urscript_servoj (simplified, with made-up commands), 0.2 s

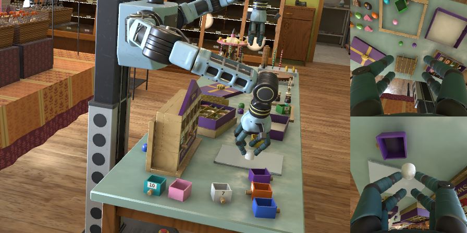R joints 94 64 -110 74 -64 78 -15, 488 -383 91, -11 32 -94, -95 -32 0, 20, tips 19 -18 131, 19 18 131, -19 12 129, -19 -12 129. L joints 121 64 -97 108 -71 105 -34, 423 281 315, 0 0 -100, 19 -98 0, 54, tips 19 35 131, 19 -35 131, -19 -35 131, -19 35 131. Torso joints 740. Base. Camera 532 -1645 582, -21 93 -32, 97 24 9
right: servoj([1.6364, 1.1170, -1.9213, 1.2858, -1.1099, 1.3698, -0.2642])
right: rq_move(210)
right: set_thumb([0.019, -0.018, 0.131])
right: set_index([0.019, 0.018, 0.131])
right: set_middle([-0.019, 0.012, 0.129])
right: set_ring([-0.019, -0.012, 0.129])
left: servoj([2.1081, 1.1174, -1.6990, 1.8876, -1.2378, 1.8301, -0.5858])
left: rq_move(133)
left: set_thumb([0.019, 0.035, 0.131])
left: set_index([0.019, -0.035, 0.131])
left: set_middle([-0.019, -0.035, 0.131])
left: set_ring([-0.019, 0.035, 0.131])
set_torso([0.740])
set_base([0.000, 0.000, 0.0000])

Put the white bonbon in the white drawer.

right: rq_move(243)
right: set_thumb([0.019, -0.014, 0.130])
right: set_index([0.019, 0.012, 0.129])
left: servoj([2.1076, 1.1174, -1.6994, 1.8868, -1.2386, 1.8298, -0.5871])
left: rq_move(132)
set_base([-0.019, -0.053, -0.0019])
